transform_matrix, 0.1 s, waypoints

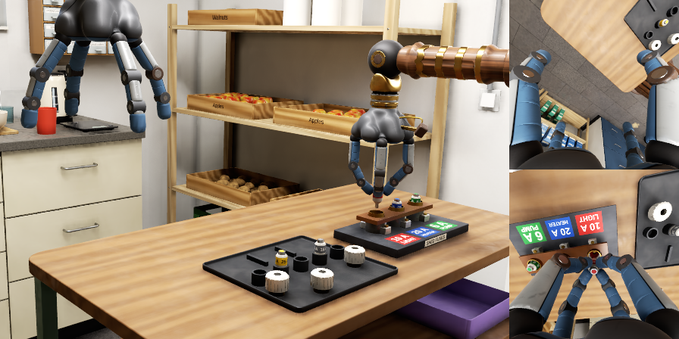R 649 -340 974, 0 0 -100, 78 63 -1, 17, tips 0 -18 178, 18 0 179, 0 18 178, -19 0 178. L 684 306 1170, 0 0 -100, 0 -100 0, 195, tips 0 110 179, 110 0 179, 0 -110 179, -110 0 179. Base. Camera -168 723 1283, 74 -64 -21, -64 -76 3
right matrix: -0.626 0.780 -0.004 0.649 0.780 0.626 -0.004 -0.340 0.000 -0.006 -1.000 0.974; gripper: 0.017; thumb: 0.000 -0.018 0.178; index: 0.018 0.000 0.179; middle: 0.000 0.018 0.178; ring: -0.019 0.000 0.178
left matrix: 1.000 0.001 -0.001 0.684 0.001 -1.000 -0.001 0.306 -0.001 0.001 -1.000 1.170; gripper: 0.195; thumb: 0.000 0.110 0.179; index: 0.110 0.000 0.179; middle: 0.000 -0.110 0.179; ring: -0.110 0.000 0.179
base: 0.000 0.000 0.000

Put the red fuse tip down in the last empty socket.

right matrix: -0.634 0.773 -0.002 0.649 0.773 0.634 -0.004 -0.338 -0.002 -0.004 -1.000 0.954; gripper: 0.002; thumb: 0.000 -0.009 0.173; index: 0.004 0.000 0.171; middle: 0.000 0.004 0.170; ring: -0.006 0.000 0.172
left matrix: 1.000 0.001 0.000 0.683 0.001 -1.000 0.000 0.307 0.000 0.000 -1.000 1.169
